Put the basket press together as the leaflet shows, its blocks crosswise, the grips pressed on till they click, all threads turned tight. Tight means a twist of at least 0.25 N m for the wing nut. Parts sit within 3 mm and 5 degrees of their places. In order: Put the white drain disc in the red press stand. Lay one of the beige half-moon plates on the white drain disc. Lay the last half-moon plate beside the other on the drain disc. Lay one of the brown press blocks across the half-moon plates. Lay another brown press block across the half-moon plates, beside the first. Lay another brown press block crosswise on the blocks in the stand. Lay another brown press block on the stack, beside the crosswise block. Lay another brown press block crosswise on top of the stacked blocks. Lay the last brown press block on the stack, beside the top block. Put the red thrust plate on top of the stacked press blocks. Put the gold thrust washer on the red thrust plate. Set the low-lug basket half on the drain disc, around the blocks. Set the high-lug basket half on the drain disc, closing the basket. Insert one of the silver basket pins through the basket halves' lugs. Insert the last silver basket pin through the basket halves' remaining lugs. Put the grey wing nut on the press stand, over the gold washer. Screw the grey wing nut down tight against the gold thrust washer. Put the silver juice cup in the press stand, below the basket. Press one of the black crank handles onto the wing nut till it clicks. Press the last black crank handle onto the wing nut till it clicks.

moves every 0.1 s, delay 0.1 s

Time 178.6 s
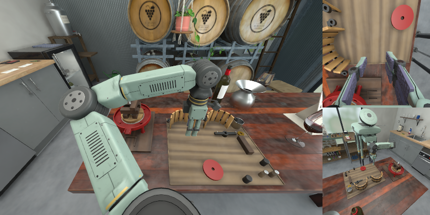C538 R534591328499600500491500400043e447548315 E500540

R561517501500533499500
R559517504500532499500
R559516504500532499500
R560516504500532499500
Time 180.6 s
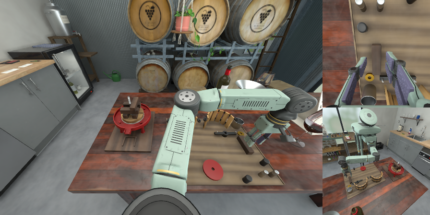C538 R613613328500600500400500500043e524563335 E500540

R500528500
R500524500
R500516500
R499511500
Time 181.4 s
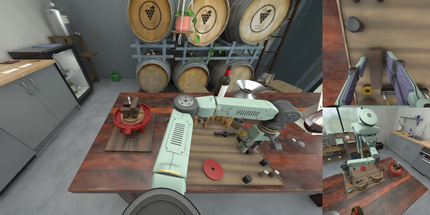C538 R613627328500600500400500501043e523569336 E500540

hold
hold
hold
hold
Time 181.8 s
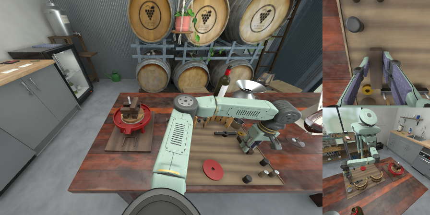C538 R613627328500600500400500501027e523569336 E500540

hold
hold
hold
hold
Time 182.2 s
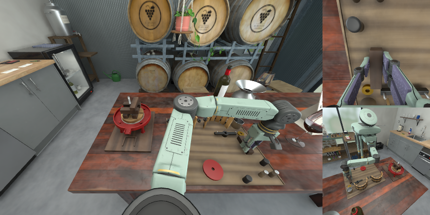C538 R613627328500600500400500501027e523569336 E500540

hold
R500483500
R497467501
R483460504
R466463508
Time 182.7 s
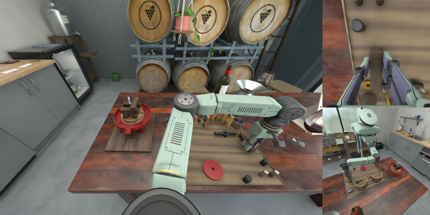C538 R613620328500600500400500501027e523566335 E500540

R453469511e455490506
R447476512
R444479513e446489501
R443478514e443478495
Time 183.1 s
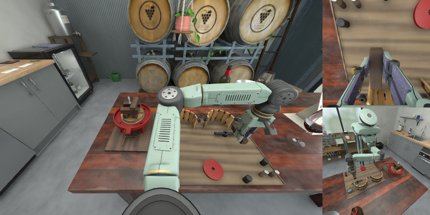C538 R595606332501600501400501501027e506560337 E500540

R444479513e445480491
R443480513e446488489
R444481513
R442481514e448489482
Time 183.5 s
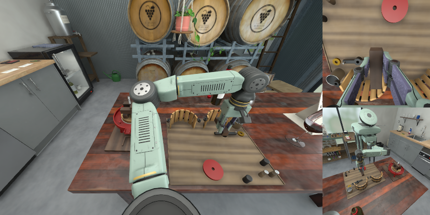C538 R571597337501600501400501501027e482553334 E500540

R443482513e448483476
R444482513e452488475
R444482513
R442482514e457499474
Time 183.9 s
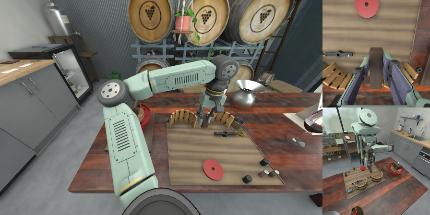C538 R547589343500600501400500501027e461549325 E500540

R442483514e460489468
R443482513500501500500e464489467
R444482513e469497471
R444483514e473494470
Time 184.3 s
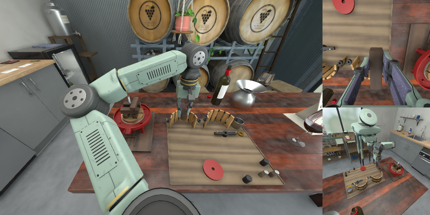C538 R523582348501600500400501502027e443546312 E500540

R443483514e477488468
R443482513e480492471
R444482513e484498477
R444483513e488489474
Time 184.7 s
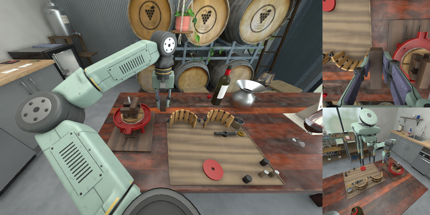C538 R498574353501600500400501502027e433544299 E500540

R444483513e491486476
R444482513e493492483
R443486514
R443491514
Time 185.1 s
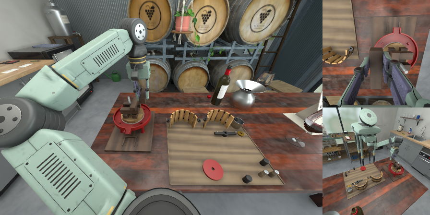C538 R474566359501600500400501502027e428541289 E500540

R441497514
R444504513
R459517510
R474528507
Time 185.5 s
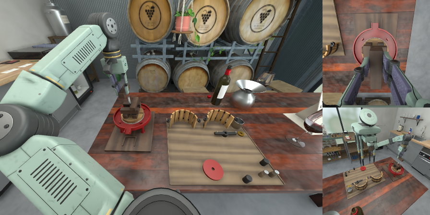C538 R450565364501600500400501502027e426543287 E500540

R487527504
R493517503e497501494
R497508501e499496495
R499502500e500497497
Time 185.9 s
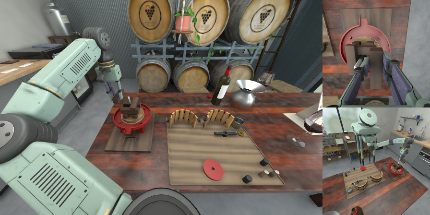C539 R442574366500600500400500502027e423548285 E500540

hold
hold
R510509499
R518518499500499499500
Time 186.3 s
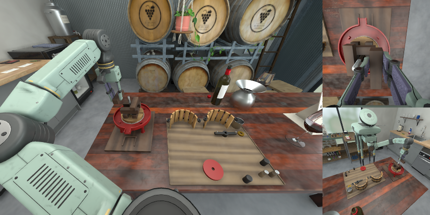C538 R442575366500600500400500502027e423547284 E500540

R516522499
R508518500
R503510499
R501503500
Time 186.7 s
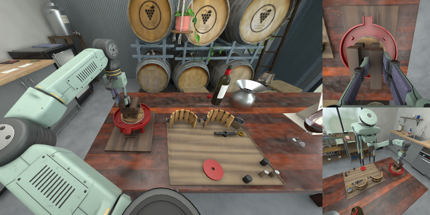C538 R448583366501600500400501501027e421551284 E500540

hold
hold
hold
R501500500
R502501500
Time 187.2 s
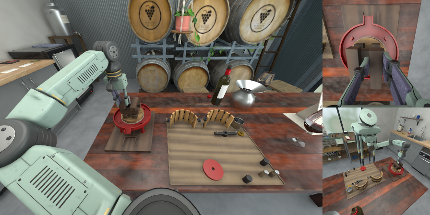C538 R448584366501600500400501501027e421551284 E500540

R502503500
R500504500
R500505500
R500505500
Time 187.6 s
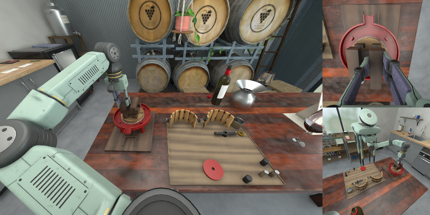C538 R448585366501600500400501501027e421552284 E500540

R500505500
R499505500
hold
R500500500
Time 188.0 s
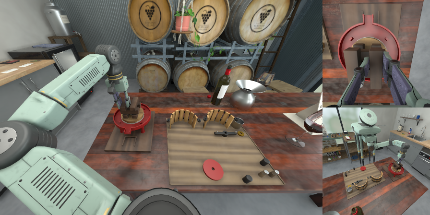C538 R448587366501600500400501501027e421553284 E500540

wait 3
R499500500
hold
R499500500500500500510
R500500500500500500508
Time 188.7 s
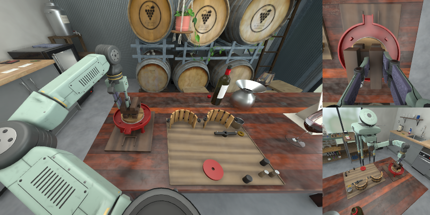C538 R448587366501600500400501501027e421553284 E500540

hold
hold
R500498500
R500485500
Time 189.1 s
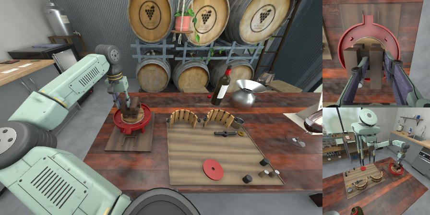C538 R448587366501600500400501501035e421553284 E500540

R501472499
R508465495500500501500
R517467490
R532484482500500501500
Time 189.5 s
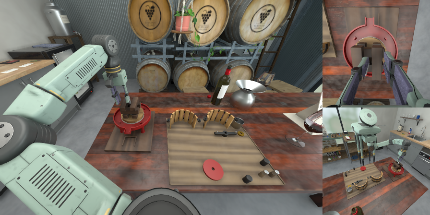C538 R450577365501600500400501501035e423548284 E500540

R544502474
R551511470
R552512470
R553514469e502495499
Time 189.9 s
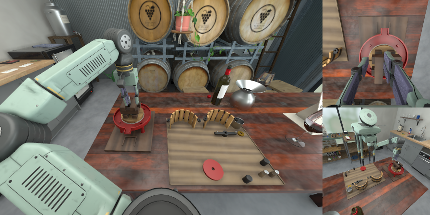C538 R466575355499600500400499501035e423545282 E500540

R552516469499500499517
R551520470
R550523471499500499540
R549524472499499499540
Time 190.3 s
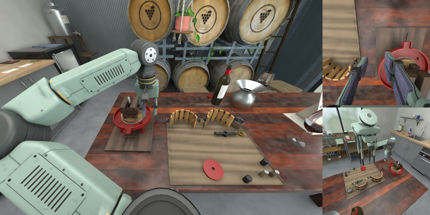C538 R488581343499600500400499501041e424543283 E500540

R549524471499499499540e512493516
R549525471500500499540e513504526
R550525471500500499538e517509534
R550525471e522510538
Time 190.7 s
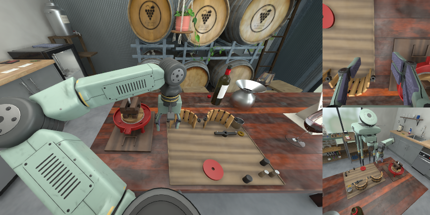C538 R509592331499600500400499500074e429542292 E500540

R550524471e528511542
R551524471e535508543
R550525471e541513545
R550525471e547510542
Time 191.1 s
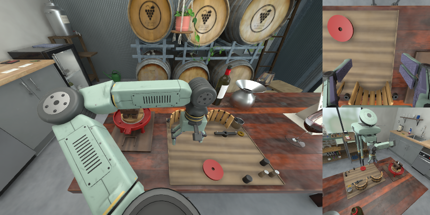C538 R530602319499600500400499500104e441545309 E500540

R549524471
R545522474
R537518478e545506524
R527513485e533518521
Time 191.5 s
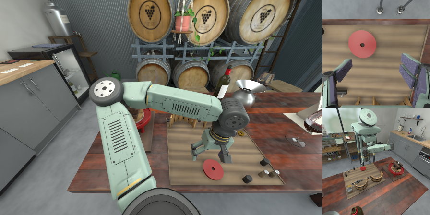C538 R550612307499600500400499500104e462546324 E500540

R518508490e522516514
R508504495
hold
hold
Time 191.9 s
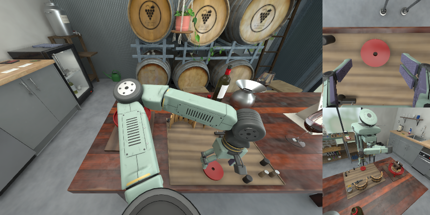C538 R559616302500600500400500500104e473550330 E500540

hold
R501513500
R502526500
R502529499
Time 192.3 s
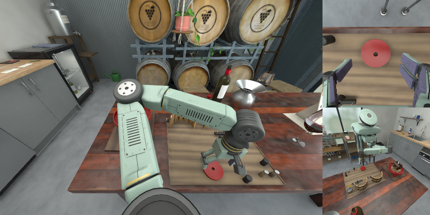C538 R559618302500600500400500500104e473551331 E500540

R500523500
R500517500
R500511500
R500506500
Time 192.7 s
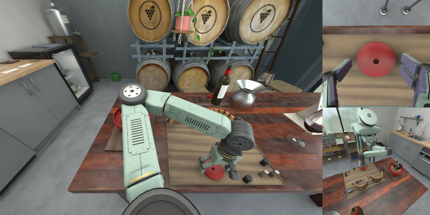C538 R559628302500600500400500500104e475556333 E500540

R500501500
hold
R500500500500500500472
R500500500
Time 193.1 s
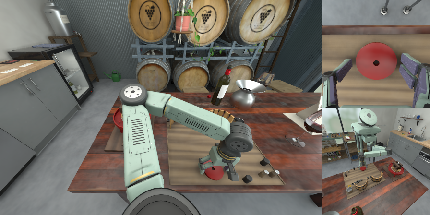C538 R559630302500600500400500500104e475556333 E500540

hold
hold
hold
hold
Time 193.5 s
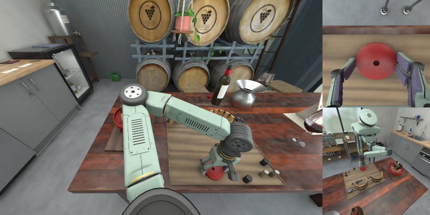C538 R559630302500600500400500500087e475556333 E500540

hold
hold
hold
hold
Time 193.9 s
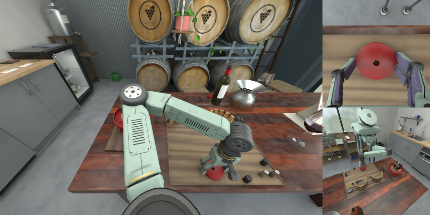C538 R559630302500600500400500500086e475556333 E500540

R499484501
R495468504
R481463515
R466466526
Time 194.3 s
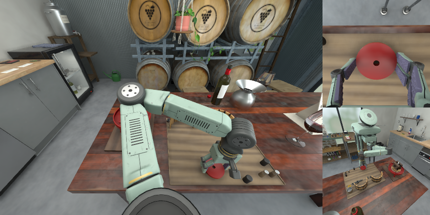C539 R558623303500600500400500500086e473553331 E500540

R458469533
R457470534
R457471533
R458472533
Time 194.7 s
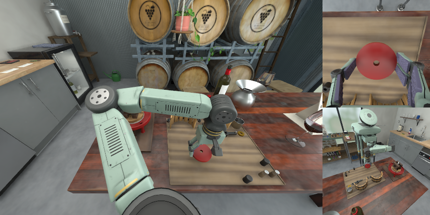C538 R542610315501600500400501500086e452553321 E500540

R458472533
R457472534e472499474
R457472533500501500500e477486470
R457471534e481485472
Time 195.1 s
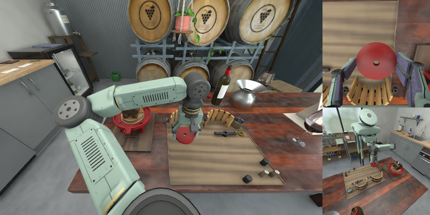C539 R524598329500600500400500500086e437554309 E500540

R457471534e486490478
R457471534e490483477
R458472533e493481480
R456471534501500501500e496487487
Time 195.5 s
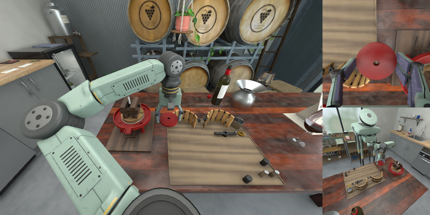C539 R506586343501600499400501501086e431549298 E500540

R457471534e499493494
R457473534
R457475534
R456478534501501501500
